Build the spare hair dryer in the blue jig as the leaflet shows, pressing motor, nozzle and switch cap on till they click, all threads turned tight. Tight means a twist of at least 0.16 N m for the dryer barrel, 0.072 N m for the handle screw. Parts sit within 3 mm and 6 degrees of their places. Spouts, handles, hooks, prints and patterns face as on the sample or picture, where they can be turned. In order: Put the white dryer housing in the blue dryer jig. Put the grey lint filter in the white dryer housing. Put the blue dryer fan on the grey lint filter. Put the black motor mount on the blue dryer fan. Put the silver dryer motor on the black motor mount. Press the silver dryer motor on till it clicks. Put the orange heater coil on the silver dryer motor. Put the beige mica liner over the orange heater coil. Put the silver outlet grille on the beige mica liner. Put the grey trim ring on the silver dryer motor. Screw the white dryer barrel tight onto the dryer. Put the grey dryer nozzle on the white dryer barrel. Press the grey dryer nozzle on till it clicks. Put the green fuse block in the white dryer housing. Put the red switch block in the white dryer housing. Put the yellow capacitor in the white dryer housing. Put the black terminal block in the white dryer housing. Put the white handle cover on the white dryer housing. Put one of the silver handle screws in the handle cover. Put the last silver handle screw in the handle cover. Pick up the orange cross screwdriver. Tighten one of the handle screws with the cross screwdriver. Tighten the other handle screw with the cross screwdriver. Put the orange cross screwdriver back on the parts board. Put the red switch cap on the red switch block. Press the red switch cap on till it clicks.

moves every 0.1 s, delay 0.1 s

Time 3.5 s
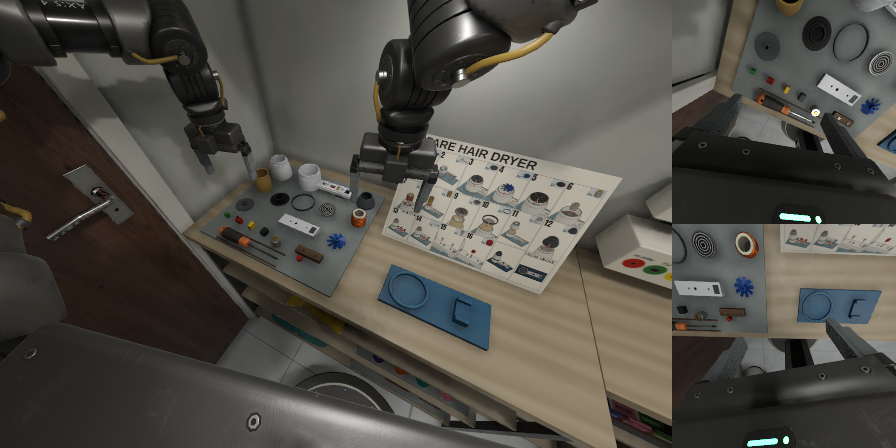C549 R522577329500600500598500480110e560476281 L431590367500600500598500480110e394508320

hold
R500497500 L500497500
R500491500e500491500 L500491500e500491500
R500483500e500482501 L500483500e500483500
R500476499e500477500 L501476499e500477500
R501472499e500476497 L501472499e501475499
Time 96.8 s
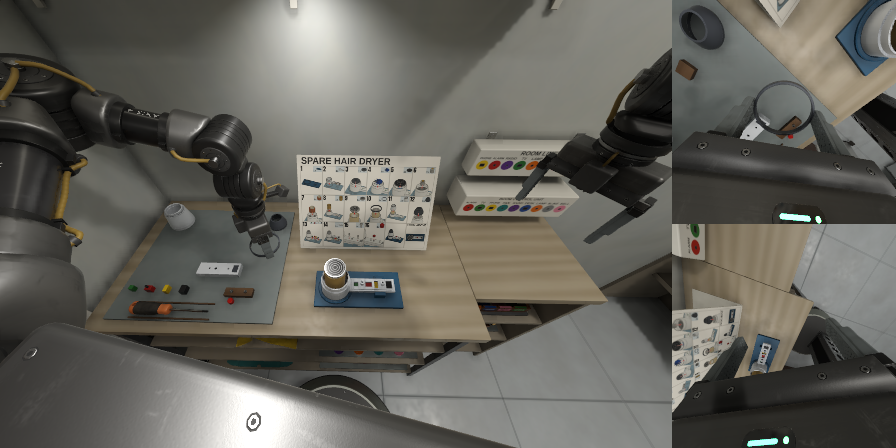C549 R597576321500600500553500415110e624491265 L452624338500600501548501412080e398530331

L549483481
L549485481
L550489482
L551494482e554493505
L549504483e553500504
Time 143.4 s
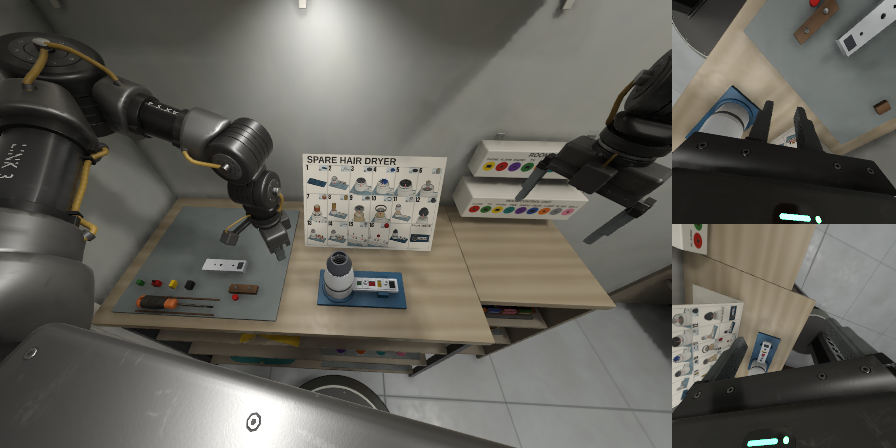C549 R597576320500600500553500415110e624491264 L461623330500600500445500583030e407528335

L497500499 B479499564
R497499500 B477499571
B477498572
L500499499 B478498570
B480499563
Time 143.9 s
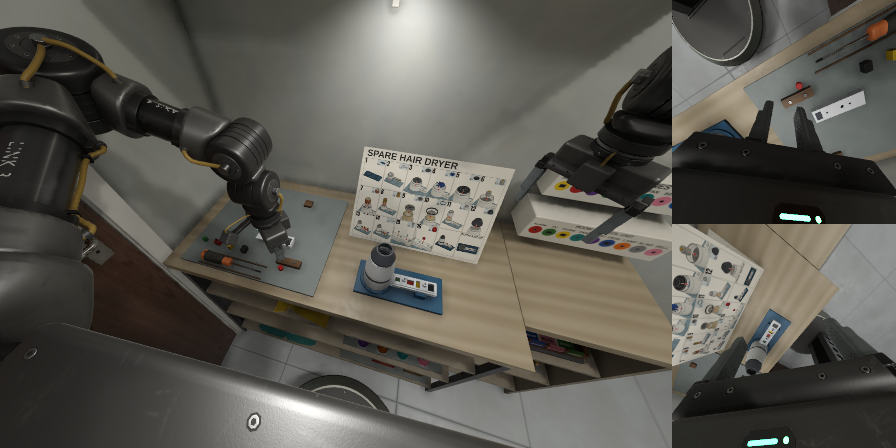C549 R597576321500600500553500415110e626491264 L461623330500600500445500583030e410527337

B482499553
B486499543
R502500499 B491499528
R502501499 L502500501
R503502500 B497500493
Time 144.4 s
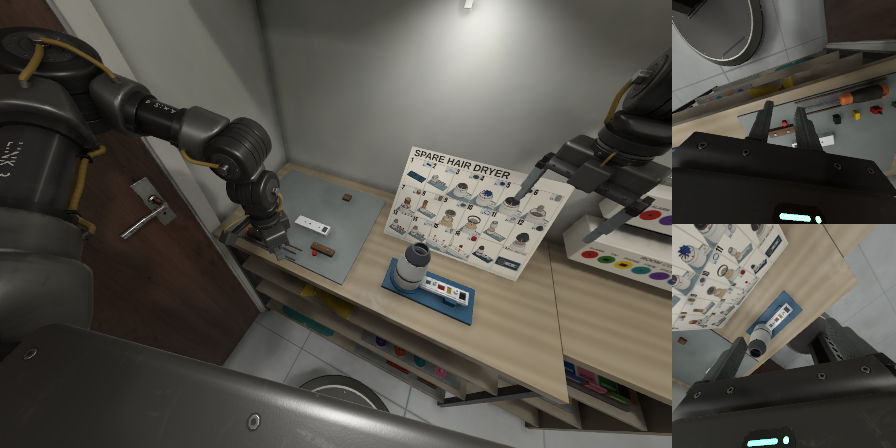C549 R597576321501600500553500415110e625491266 L461623330501600500445500583030e407526335

L503501501500501501500 B494500477
R502500499 L502500500 B489500462
R501498495 B485500449
L501498497 B481501437
R501499497 B478501429
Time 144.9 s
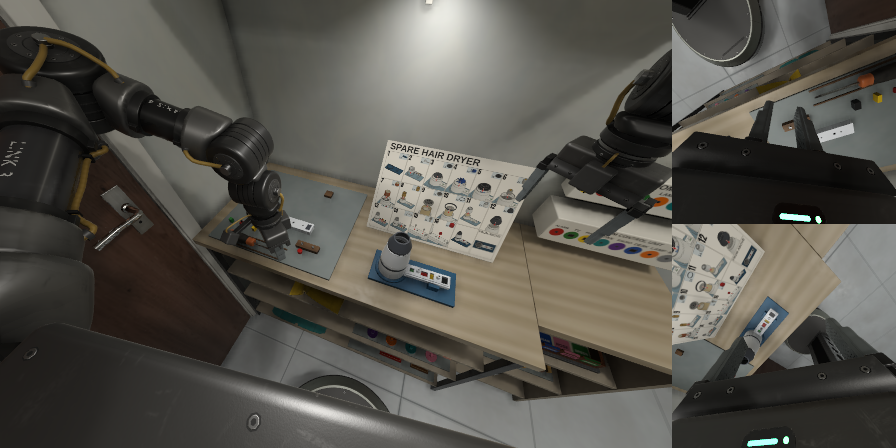C549 R598576320500600500553500415110e623491269 L461623330500600500446500584030e404526332

B477501426
B478501427
B480501430
B482501438
B485501451
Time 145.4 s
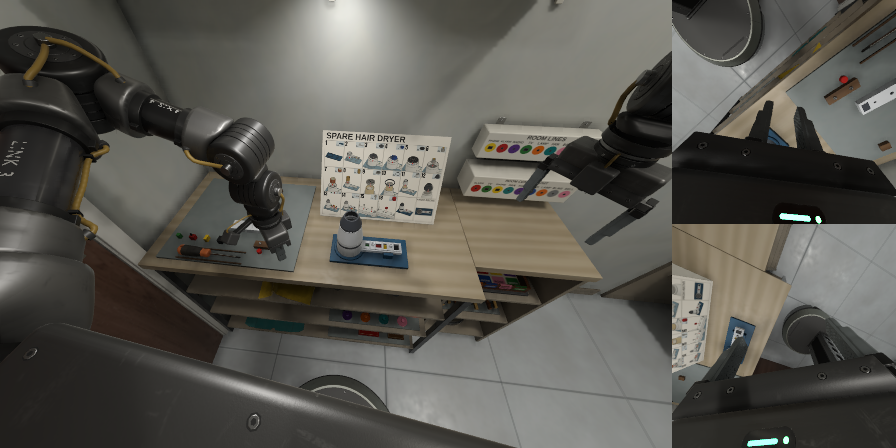C549 R598576320500600500553500415110e624491269 L461623330500600500446500584030e405526333

B489500464
R498500502 B494500480
L498501501
R498501503
hold
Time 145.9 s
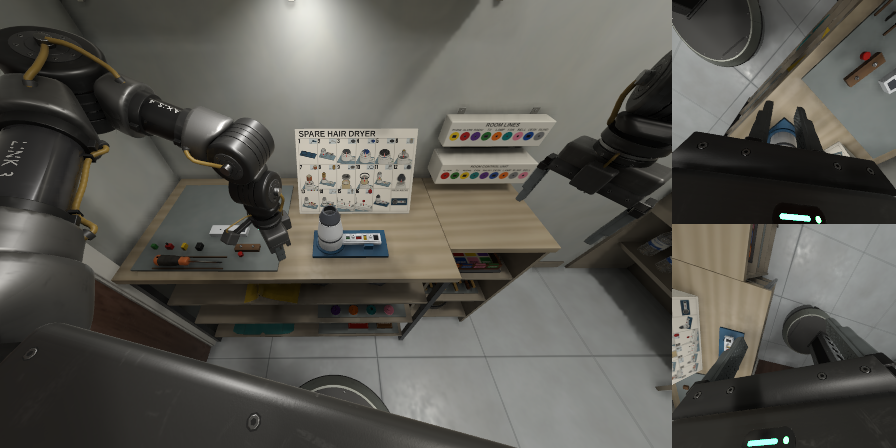C549 R597576320500600500553500415110e624491265 L461623330500600500446499584030e407526334

hold
L500499499
R500499499
hold
hold
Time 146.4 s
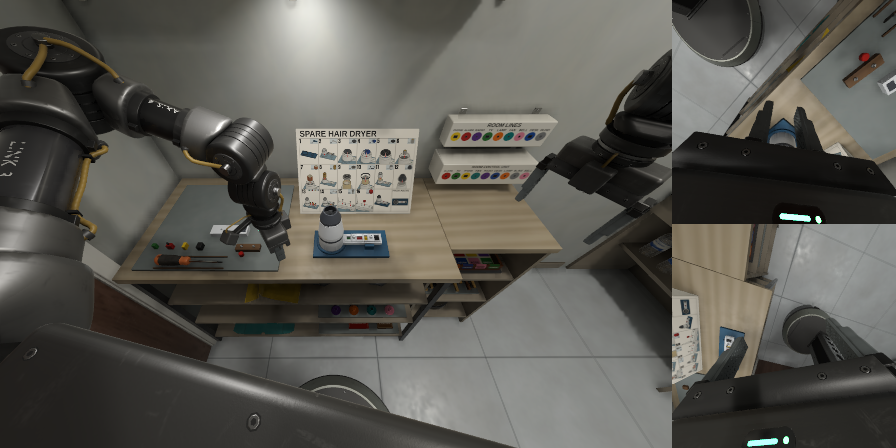C549 R597576321500600500553500415110e624491266 L461623330500600500446500584030e407526334

hold
hold
L497493500
L491486502500501500500
L477483506499503501500
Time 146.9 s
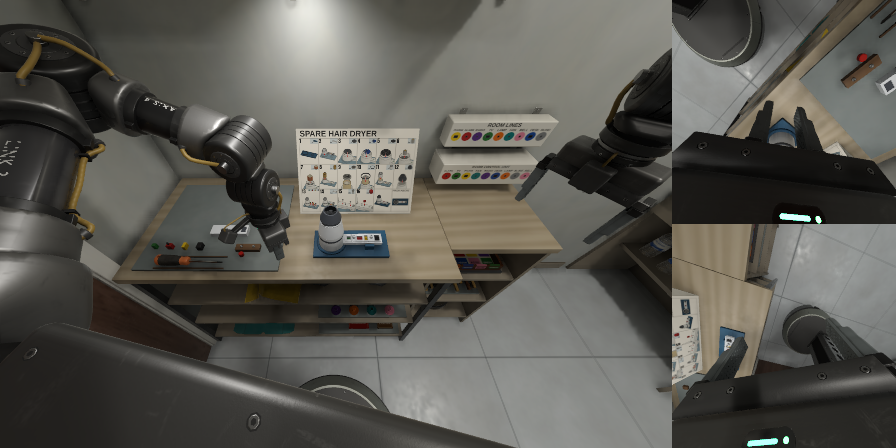C549 R597576321500600500553500415110e624491265 L460621330500600500446500584030e406526333

L462484509498505502494
L450490511498507504500
L445498512498509504500e461500479
L444505513498510505500
L444508514498510505500
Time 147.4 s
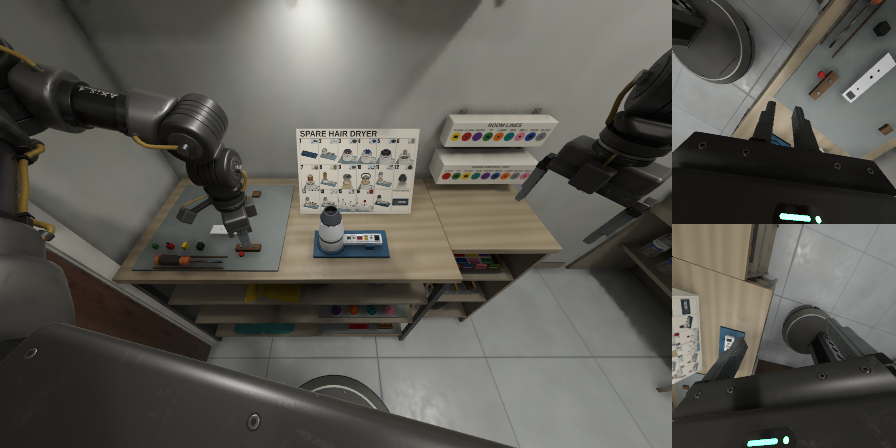C549 R597576321500600500553500415110e625491266 L438616335495600497456500590024e389523324

L445511514498510506500
L445512514499509506500
L444513513499509506500e477510484
L445514513499509505500e479509484
L446514513499509505500e482510486
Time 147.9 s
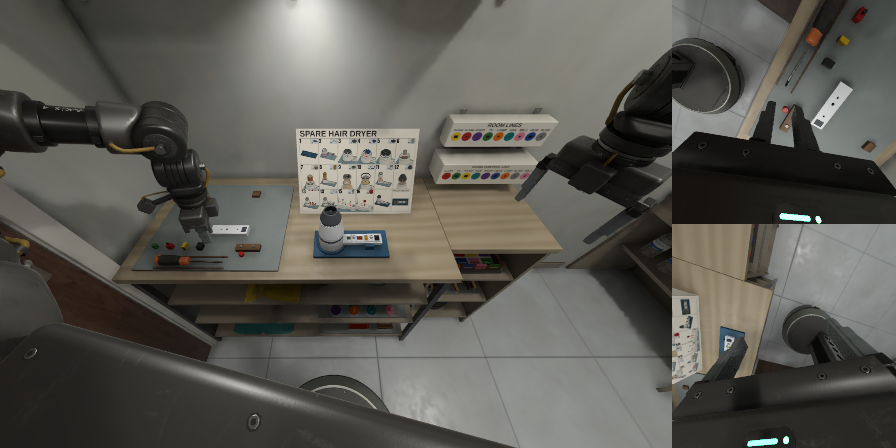C549 R597576321500600500553500415110e624491265 L408622342485599495472500596024e374529315

L446514514500508505500e483510486
L446514514500508505500
L445515514500508505500
L446515514500507505500
L447516514500507505500
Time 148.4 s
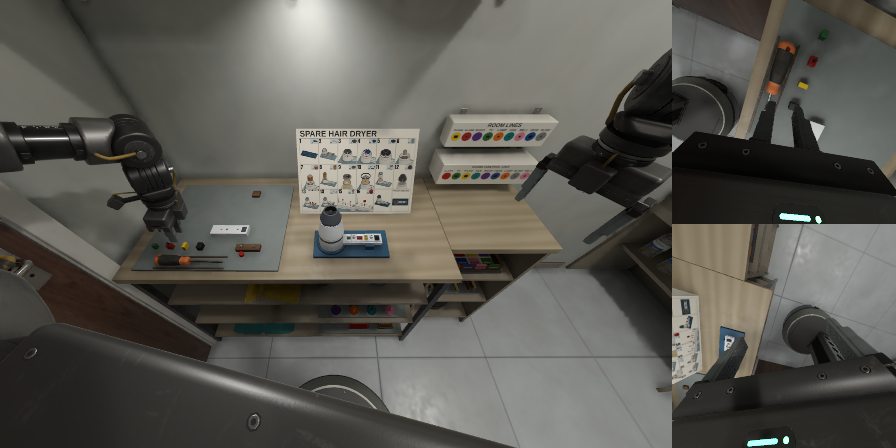C549 R597576321500600500553500415110e624491265 L380630348477597496486500599024e366535307

L448517514500506504500
L448519515501506504500e492521494
L451523513501505504500e494523496
L457526511501505504500e498521500
L473524508e500518502
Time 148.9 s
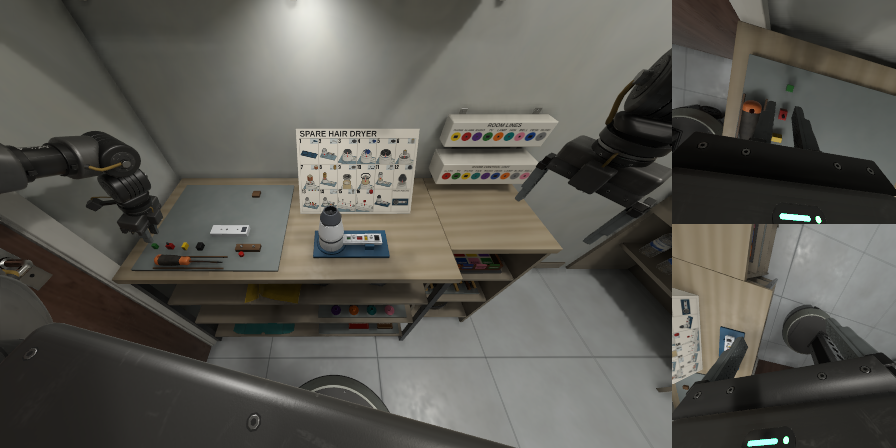C549 R597576321500600500553500415110e624491266 L353640354470596498496501600024e362543304

L488519505
L497511502
hold
hold
hold
